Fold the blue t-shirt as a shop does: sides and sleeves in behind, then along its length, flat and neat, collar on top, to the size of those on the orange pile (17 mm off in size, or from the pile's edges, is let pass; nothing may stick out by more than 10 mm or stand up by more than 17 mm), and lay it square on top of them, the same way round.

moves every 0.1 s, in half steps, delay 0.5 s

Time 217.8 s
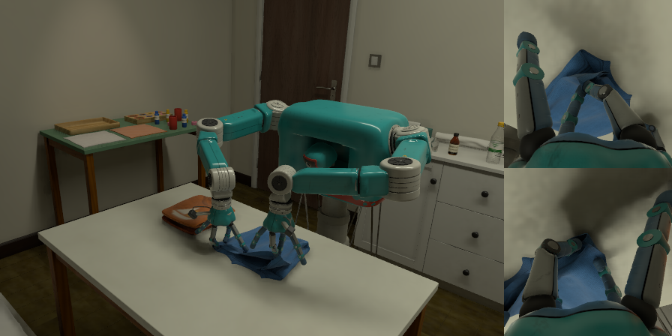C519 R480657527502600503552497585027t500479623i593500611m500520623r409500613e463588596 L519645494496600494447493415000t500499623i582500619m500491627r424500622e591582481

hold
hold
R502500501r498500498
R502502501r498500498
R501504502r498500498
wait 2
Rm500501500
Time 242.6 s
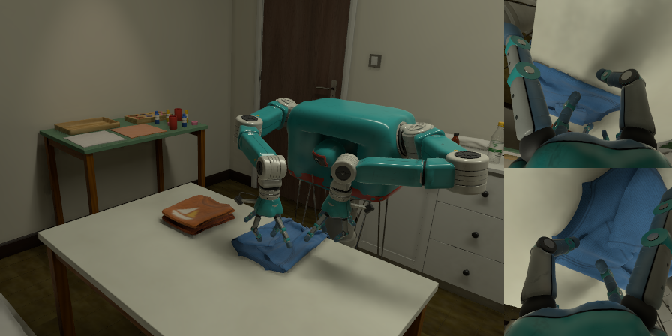C519 R515643516500600500578500563036t500475623i596500609m500525623r404500608e497581586 L560639513492599511554514417036t500524623i592500612m500475623r404500609e632578483

R515498514 L512496516 B510500499
R513496514 L511496513 B508500499
R508496508 L508496508 B506500499
R505498505 L505498505
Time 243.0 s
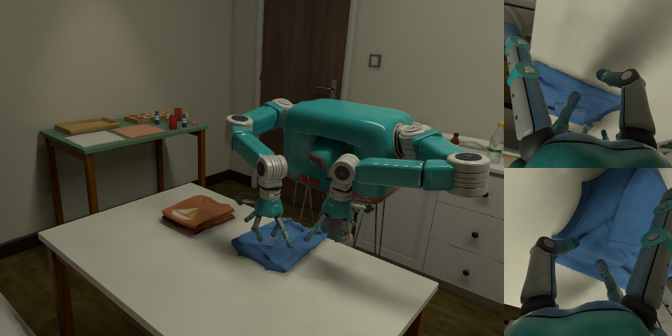C519 R515643516499600500578500563036t500475623i596500609m500525623r404500608e489581583 L560639513492599511554514417036t500524623i592500612m500475623r404500609e630578478

L503496503
L503496503
hold
hold
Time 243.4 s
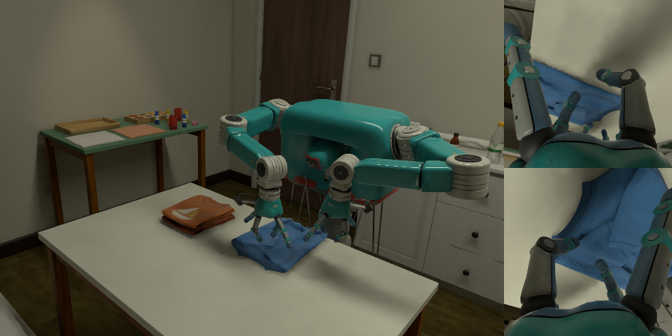C519 R515643516499600500578500563036t500475623i596500609m500525623r404500608e484581581 L559639513492599512554514417036t500524623i592500612m500475623r404500609e628578475

hold
hold
R502502494503502497500t500504500m500496500
R501510488507502491500t500503499m500495498r501500501
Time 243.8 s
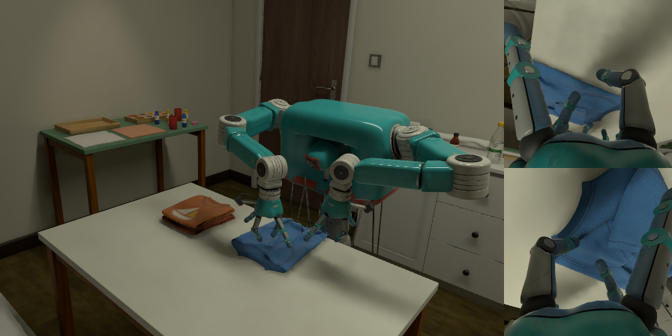C519 R515643516499600500578500563036t500475623i596500609m500525623r404500608e483581581 L559639513492599512554514417036t500524623i592500612m500475623r404500609e628577474

R502512486507502490500t500502500m500498500r499500500
R503510488507502490500t500502499m500496499r500500501
R503510490507502491500t500507497i498500502m500490496r504500503
R503510490507502491500t500500501i499500500m500500501r501500500
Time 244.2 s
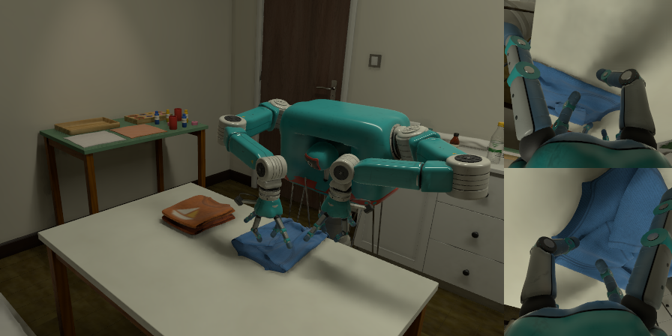C519 R515643516500600501578500563036t500475623i596500609m500525623r404500608e483581581 L559639513492599512554514417036t500524623i592500612m500475623r404500609e628578474

R503510490507502490500t500504499i499500501m500494498r501500501
R502510492507504490500t500497502i501500499m500504503r497500498
R501510496507504491500t500502499m500496499r499500500
R502510499507502491500t500497502m500504502r499500499
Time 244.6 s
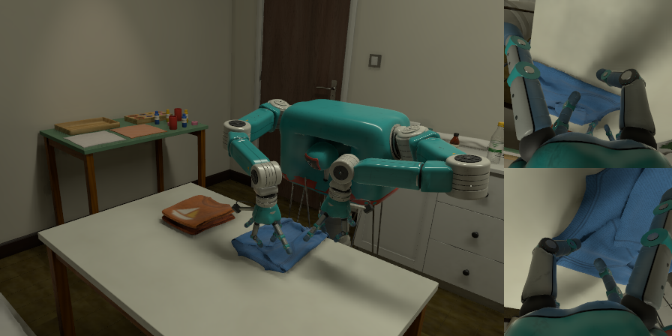C519 R515646513507600506579491561030t500478622i596500609m500522622r403500608e488584579 L559639513493599512554514417036t500524623i592500612m500475623r404500609e628578474

R504510501507500491500t500498501
R502510501504500493500i502500498
R501510502504500495500
R503510505503500497500
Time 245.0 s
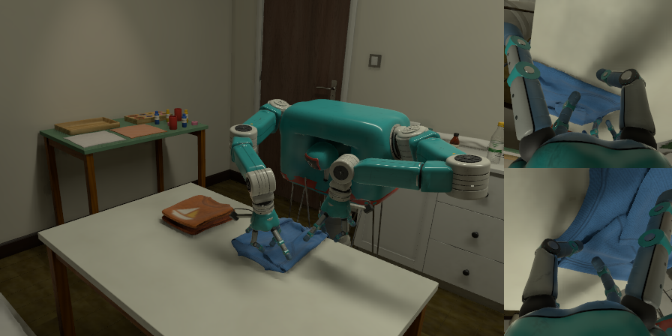C519 R516649511516598512579480558022t500481622i594500610m500517622r404500609e493588576 L559639513493599512554514417036t500524623i592500612m500475623r404500609e628578474

R505510505503500497500i503500497
R505508505504500495500
R505506505504500495500
R505502505504500495500
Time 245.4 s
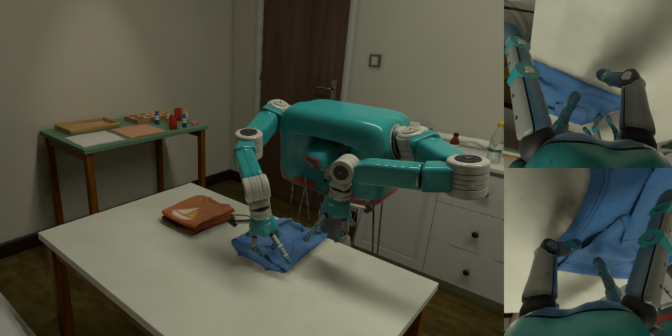C519 R516652511522596516578473557027t500479623i594500610m500520623r404500608e498590574 L559639513493599512554514417036t500524623i592500612m500475623r404500609e628578474

R504500507i502500498
R506498508
R506498508
R509498507
